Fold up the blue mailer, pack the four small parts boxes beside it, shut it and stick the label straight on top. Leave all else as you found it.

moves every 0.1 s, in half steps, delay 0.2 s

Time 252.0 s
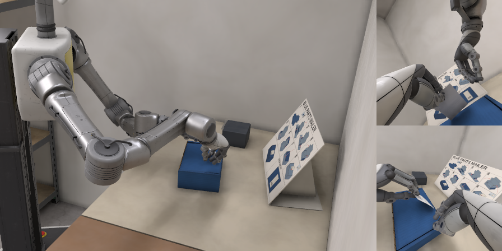C525 R528692600479593532584500554003t517541634i525560635m507560635r489560632e452649510 L520689624581558490443581508000t518453632i523442635m507445633r489451629e428701709

R498514570 L465534503498500495500t496471485i498520490
R493518570 L471534506499500497500t496471485
R491518569 L472532507t496471485r500501500
R493514556 L478526505t495471485i498520490
R494506531 Lt495471485
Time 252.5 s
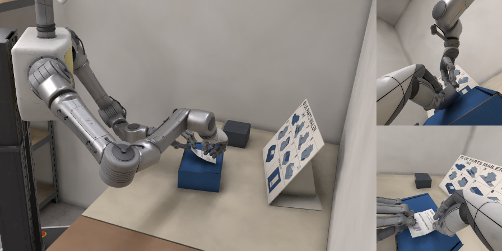C525 R528697619479593532584500554003t517541634i525560635m507560635r489560632e459658521 L511699625584553489447585508000t518454632i523443634m509445633r489451629e420705712

Lt495471485r500499500
L497498501t495471485i497519490
L497498501t495471485m496513492
R499498502 L501498503500502500500t495471485i497518491r500501500
R502498501 L507498503500508500500t495471485i496516492m496515491
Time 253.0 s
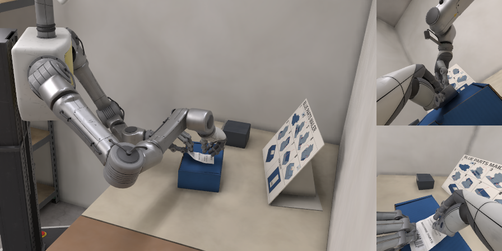C525 R528697621480593532584500554003t517541634i525560635m507560635r489560632e460660523 L510700625584553489447585508000t518454632i526444634m509444634r489450629e419706712

R504498500 L513498506500512500500t495471485i496517492
R506498501 L514498507500512500500t495471485i497518491r500499500
R504498502 L513496506498510499500t496470485i493508497
L505498504498506499500t496470485i493509496
L499498502t496471485i496517492m500513492r500501500
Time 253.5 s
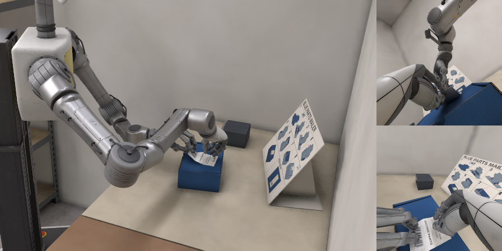C525 R529697621480593532584500554003t517541634i525560635m507560635r489560632e461660524 L514700626583553482448585512000t518454633i526443634m505445633r489450629e422704717

Lt495471485i495520490
Lt495471485i495519491m499514492
Lt496470485i493512494r500501500
Lt496470485i495515492m496515491
Lt496470485i498521489
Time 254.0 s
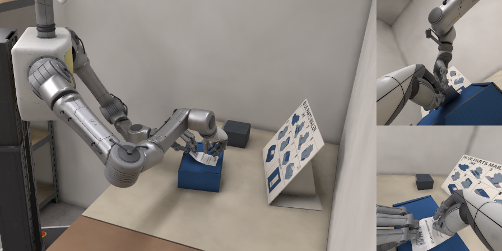C525 R529697621480593532584500554003t517541634i525560635m507560635r489560632e461660524 L514700626582553481448585512000t518454633i522443635m507445633r489452629e422703718

R498498504 Lt496470485r500499500
Lt496470485
Lt496470485i496518491m500513492
Lt496469484r500501500
Lt497475489i496513494m500511494
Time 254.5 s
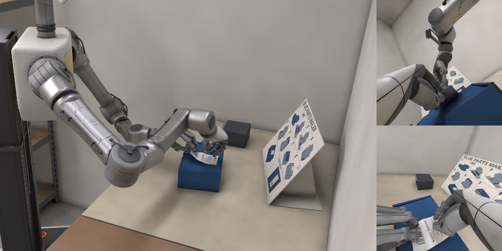C525 R529697621480593532584500554003t517541634i525560635m507560635r489560632e461660524 L514700626582553481448585512000t518455633i526444634m505445633r489451629e422703718

Lt498490496i496505498m500505497r500501500
Lt500499500i497499501m501501500r500499500
Lt500500499i499499500m501500500r500498500
Lt500500499i499499500m500499500r500497500
Lt500500499i500498499m500499499
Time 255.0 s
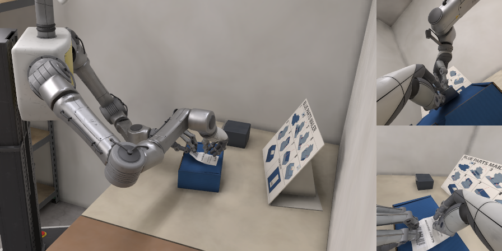C525 R529697621480593532584500554003t517541634i525560635m507560635r489560632e461660524 L514700626582553481448585512000t517457633i526443635m506444634r489451629e422703718

Lt500502500i500497500m500497500r500497500
Lt499507500i500493500m500493500r500491501
Lt498512501i500490501m500490501r500488501
Lt498513501i499492501m501491501r500490501
Lt498510501r500489501
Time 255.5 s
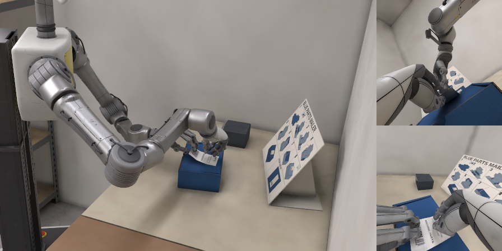C525 R529697621480593532584500554003t517541634i525560635m507560635r489560632e461660524 L514700626582553481448585512014t516465633i526434635m505435634r489440630e422703718

Lt499507501i499498500
Li500499500m500499501
Lt500501501r500498501
L498498504502500501500t500499500
L499496502502500510500t500498500
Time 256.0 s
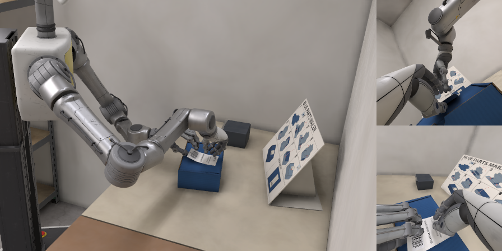C525 R529697621480593532584500554003t517541634i525560635m507560635r489560632e461660524 L514700626582553481448585512026t515474634i525431635m506431635r489431631e422703718

L499494502502500519500t500497500e508494497
L497492501503500526500t500497500
L498492499503500526500t501497500
R497498501 L498492499503500526500t500498500
L498494499503500526500t500498500
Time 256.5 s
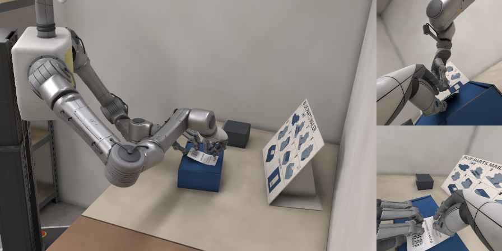C525 R529697621480593532584500554003t517541634i525560635m507560635r489560632e461660524 L514700626571568482433573514022t515469635i525431635m506431636r489430632e424702717

L497496501503500517500
Lt500499500
hold
L496496503500500500500
hold
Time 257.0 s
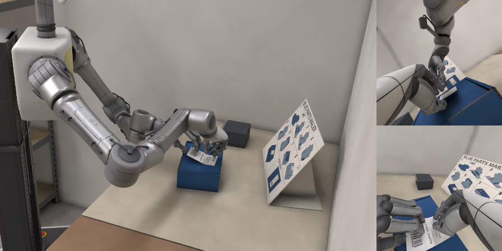C525 R529697621480593532584500554003t517541634i525560635m507560635r489560632e461660524 L513700626564575484426566516020t516467635i525431635m506431636r489430632e426701715

hold
L497498496500490500500
L495498493500480500500e500508458
L495498493500484500500
Lt500501499
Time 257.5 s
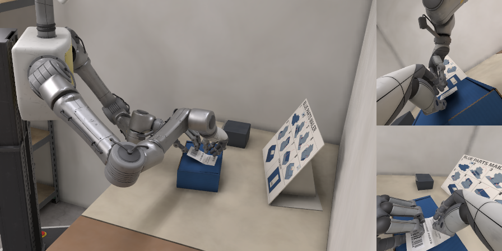C525 R529697621480593532584500554003t517541634i525560635m507560635r489560632e461660524 L513700625565576489425566509020t516467635i525431635m506431636r489430632e426702711

L499498502500498500500
hold
hold
R495506497 L497498496500494500500
R491514496 L497498492500490500500
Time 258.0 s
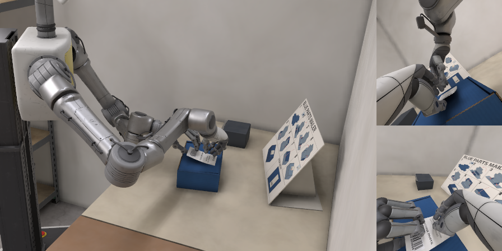C525 R529697621480593532584500554003t517541634i525560635m507560635r489560632e461660524 L513700625565576490425565508021t516468634i525431635m506431636r489430632e426703709

R493512497 L497498492500492500500t500500501
R496504500
hold
hold
L497498501
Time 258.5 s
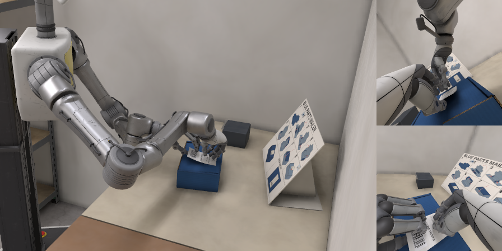C525 R528700621480593532584500554003t517541634i525560635m507560635r489560632e460661523 L513700624565576493424565504021t515468635i525431635m506431636r489430632e426703705

R497500501
R499506502
R498516504
R498522504
R497524501
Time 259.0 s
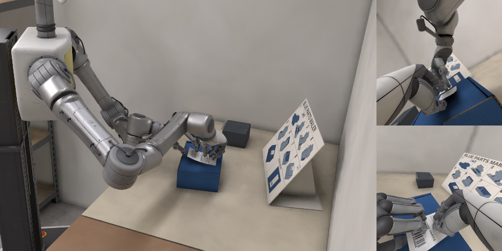C525 R528701621480593532584500554003t517541634i525560635m507560635r489560632e459662524 L513700624565576493424565505021t515468635i525431635m506431636r489430632e426703705

R497514501
hold
hold
Rr500502502 L499498502499500506500
Rr499503502 L502498501502500519500
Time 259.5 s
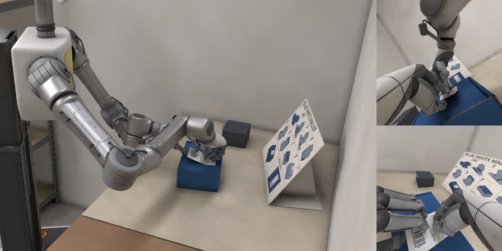C525 R529703621481593532584499554003t517541634i525560635m507560635r489559630e459663524 L513700624565576493424565505020t515468635i525431635m506431636r489430632e426703705

L502498501505500527500t500500499
Rr499504502 L502498501506500529500
L500498500503500526500
Rr500505503 L496498500503500521500t500502500
L492498503502500514500t500501501
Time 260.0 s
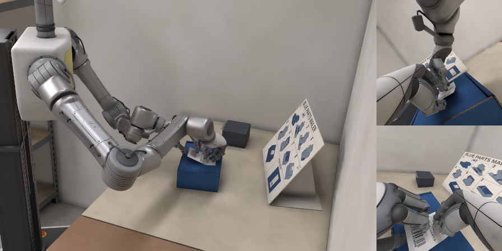C525 R529703621481593532584499554003t517541634i525560635m507560635r489558630e459663524 L513701624548588495412548506020t516467634i525431635m506431636r489430632e429701700

L488496503
Rr499506503 L488496503
L490498502e502500505
L495500502
Rr499507504
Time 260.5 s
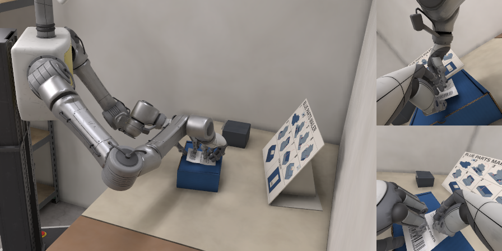C525 R529703621481593532584499554003t517541634i525560635m507560635r489559630e459663524 L510701624542591496410542507021t515468634i525431635m506431636r489430632e429701700

R496512498
hold
Rr499508504
hold
hold
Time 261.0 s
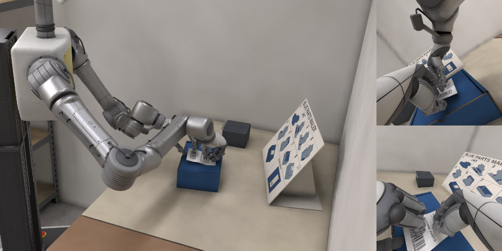C525 R529703621481593532584499554003t517541634i525560635m507560635r489559631e459663524 L510701624542591496410542507021t515468635i525431635m506431636r489430632e429701700

Rr499509504 L500500500
hold
hold
Rr499510504
L495496502499500497500
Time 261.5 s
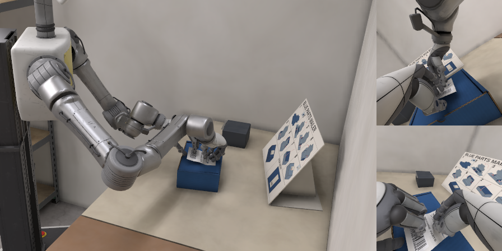C525 R529703621481593532584499554003t517541634i525560635m507560635r489559631e459663524 L510701624542591496410542507021t515468635i525431635m506431636r489430632e429701700

L480494504498500495500
L473488505498500490500
Rr499511504 L476478504498500486500
L485474504498500486500
L495484502
